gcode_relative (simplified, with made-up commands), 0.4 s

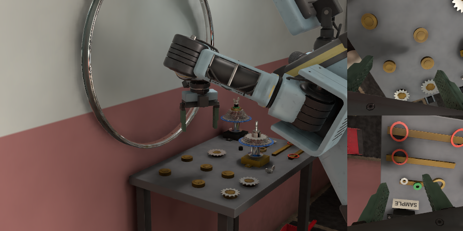R 384 -361 140, 8 3 -100, -35 94 0, 55. L 511 98 174, 1 0 -100, -59 -81 0, 100. Base. Camera -355 1330 620, 60 -76 -26, -79 -62 -1

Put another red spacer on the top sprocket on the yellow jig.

T1 G91 G1 X-2.4 Y-8.3 Z-81.4 A-1.1 B3.2 C1.7 S55.2
